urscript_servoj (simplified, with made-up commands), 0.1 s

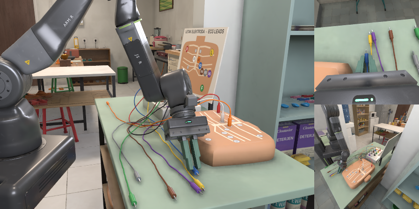R joints 71 51 107 -64 39 -37, 58 -482 19, -53 -22 -82, -38 92 1, 11. Torso joints 445. Camera -551 -450 342, 96 9 -26, 10 -100 0
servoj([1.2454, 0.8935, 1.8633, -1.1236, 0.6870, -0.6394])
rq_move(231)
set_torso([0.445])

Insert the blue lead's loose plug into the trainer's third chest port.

servoj([1.2274, 0.8166, 1.8513, -0.9671, 0.7021, -0.7797])
rq_move(254)
